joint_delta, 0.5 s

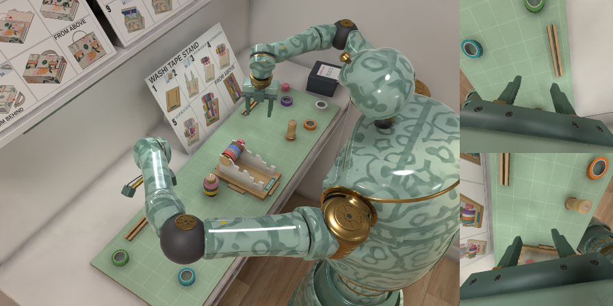R joints 108 40 -95 104 -119 107 -84, 501 -178 143, 0 0 -100, -92 -39 0, 60. L joints 115 47 -111 92 -109 95 -105, 549 278 115, -1 0 -100, 88 -48 -1, 60. Torso joints 252. Base. Camera 36 753 1048, 36 -58 -73, -85 -53 0

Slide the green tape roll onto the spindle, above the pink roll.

L453549491321509481505500 B500500500
